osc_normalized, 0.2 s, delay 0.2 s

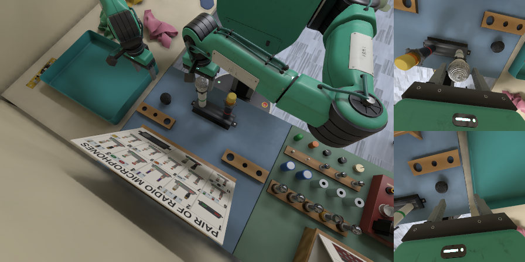R 469 -293 157, 1 0 -100, 0 -100 0, 70. L 419 -56 200, 1 1 -100, 2 -100 -1, 65. Base. Camera 735 149 745, -26 -21 -94, -54 84 -4

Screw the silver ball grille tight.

[0.000, 0.000, 0.000, 0.000, 0.000, 0.000, -0.27, 0.002, -0.001, 0.002, 0.001, -0.002, 0.002, 0.25, 0.000, 0.000, 0.000]
